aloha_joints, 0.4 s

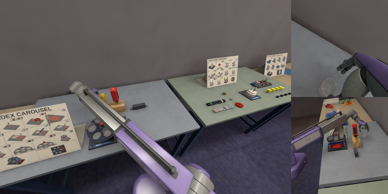R joints -47 99 285 -30 -76 54, 678 560 76, 0 0 -100, 100 -10 0, 61, tips 15 10 122, 24 85 123, 7 86 123, -9 31 78, -18 32 70. Torso joints 507. Base. Camera 40 167 644, 74 -6 -67, -8 -100 0
[-0.822, 1.729, 0.285, -0.515, -1.330, 0.944, 0.66, 0.015, 0.010, 0.122, 0.024, 0.085, 0.123, 0.007, 0.086, 0.123, -0.009, 0.031, 0.078, -0.018, 0.032, 0.070, 0.507, 0.000, 0.000, 0.000]

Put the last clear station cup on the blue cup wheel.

[-0.822, 1.710, 0.282, -0.518, -1.311, 0.954, 0.66, 0.015, 0.010, 0.122, 0.024, 0.085, 0.123, 0.006, 0.085, 0.123, -0.009, 0.031, 0.078, -0.018, 0.033, 0.070, 0.507, 0.000, 0.000, 0.000]
